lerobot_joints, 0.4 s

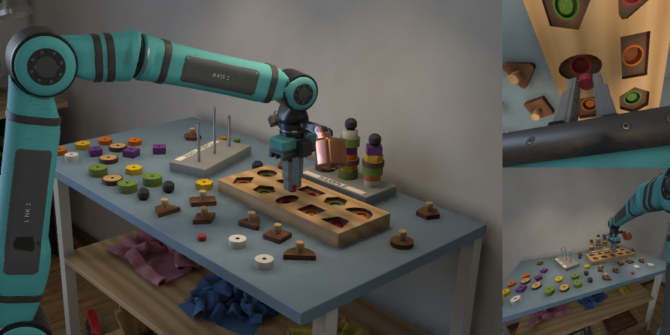R joints -6 5 101 0 73 71, 700 66 897, 1 0 -100, 91 42 1, 19. Camera 119 -1397 1512, 29 89 -34, 95 -31 1
{"j1.pos": -6.0, "j2.pos": 5.0, "j3.pos": 100.7, "j4.pos": -0.3, "j5.pos": 73.5, "j6.pos": 71.2, "grip.pos": 17}

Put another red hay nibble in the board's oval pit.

{"j1.pos": -6.6, "j2.pos": 4.5, "j3.pos": 102.9, "j4.pos": -0.2, "j5.pos": 72.0, "j6.pos": 71.8, "grip.pos": 14}
